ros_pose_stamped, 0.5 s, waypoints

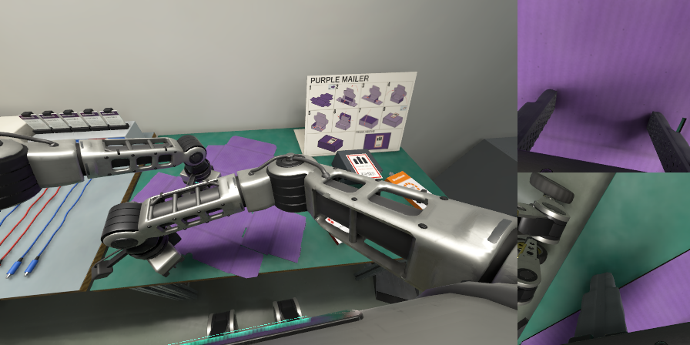R 265 186 32, -2 1 -100, 74 67 -1, 0. L 461 105 15, 0 0 -100, 48 88 0, 90. Base. Head -9 50. Camera 114 -12 522, 64 -10 -76, -15 -99 0
right_pose: {position: {x: 0.2647, y: 0.1864, z: 0.0322}, orientation: {x: -0.407, y: -0.913, z: 0.001, w: 0.011}}
right_gripper: {position: 0.0000}
left_pose: {position: {x: 0.4612, y: 0.1052, z: 0.0148}, orientation: {x: 0.245, y: 0.969, z: 0.000, w: 0.001}}
left_gripper: {position: 0.0900}
base: {forward: 0.0000, left: 0.0000, turn_left: 0.000}
head: {pan: -0.155, tilt: 0.871}

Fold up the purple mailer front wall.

right_pose: {position: {x: 0.2757, y: 0.1807, z: 0.0108}, orientation: {x: -0.407, y: -0.913, z: 0.002, w: 0.011}}
right_gripper: {position: 0.0002}
left_pose: {position: {x: 0.4566, y: 0.1069, z: -0.0032}, orientation: {x: 0.245, y: 0.969, z: 0.001, w: -0.004}}
